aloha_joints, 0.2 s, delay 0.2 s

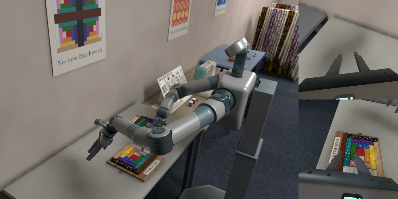R joints 65 -7 -93 96 -127 55 19, 420 340 70, 4 62 -78, 100 -5 1, 52. L joints 78 76 -92 103 -131 63 73, 635 609 132, 48 31 -82, 55 -84 0, 50. Torso joints 744. Base. Camera -167 1520 1106, 40 -79 -46, -87 -48 7
[1.354, 1.325, -1.610, 1.791, -2.280, 1.092, 1.273, 0.39, 1.129, -0.114, -1.631, 1.670, -2.221, 0.964, 0.329, 0.41, 0.744, 0.000, 0.000, 0.000]

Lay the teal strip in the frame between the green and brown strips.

[1.354, 1.325, -1.610, 1.791, -2.281, 1.092, 1.274, 0.39, 1.234, -0.016, -1.562, 1.873, -2.145, 1.056, 0.401, 0.47, 0.744, 0.000, 0.000, 0.000]
